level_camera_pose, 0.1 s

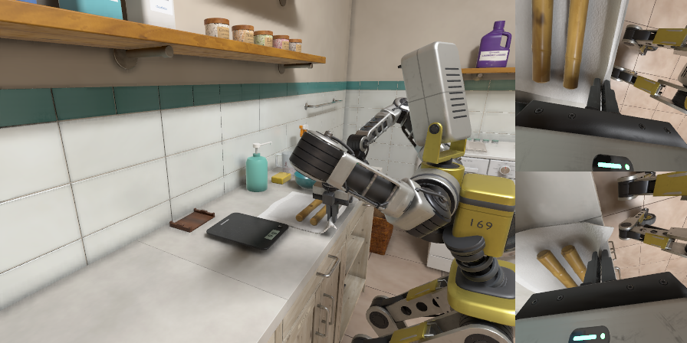R 332 421 1021, -13 98 -16, 84 2 -54, 4. L 235 422 869, 10 98 19, 84 2 -54, 5. Base. Camera 463, 0 29 96, 100 1 0
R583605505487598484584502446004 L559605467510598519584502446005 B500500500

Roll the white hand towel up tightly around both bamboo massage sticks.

R579600508494598480584495447000 L554600470516598514584494446000
